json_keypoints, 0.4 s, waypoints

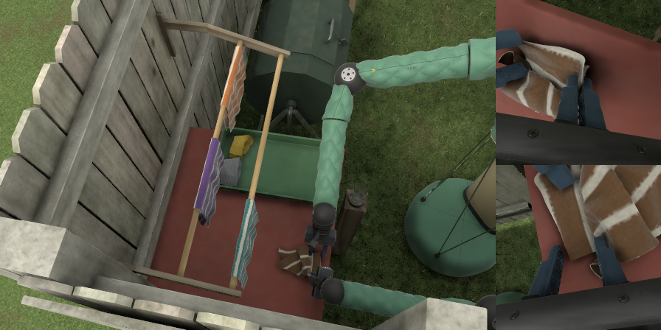R 892 -47 29, 29 39 -87, 81 -59 0, 38. L 945 27 32, 6 -47 -88, 59 72 -35, 4. Base. Camera 1178 288 1820, -10 -40 -91, -91 41 -8
{"right": {"points": [857.7, -94.1, 133.8, 868.5, -30.2, 28.7, 915.3, -64.0, 28.8]}, "left": {"points": [937.7, 83.9, 137.0, 951.5, 35.6, 27.4, 937.5, 18.4, 35.8]}, "base": [0.0, 0.0, 0.000]}

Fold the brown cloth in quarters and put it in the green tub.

{"right": {"points": [856.5, -91.3, 131.7, 869.1, -28.7, 26.7, 912.7, -60.2, 26.9]}, "left": {"points": [936.9, 81.9, 137.1, 950.1, 34.0, 27.5, 938.2, 19.4, 34.3]}, "base": [-0.1, -0.1, 0.000]}
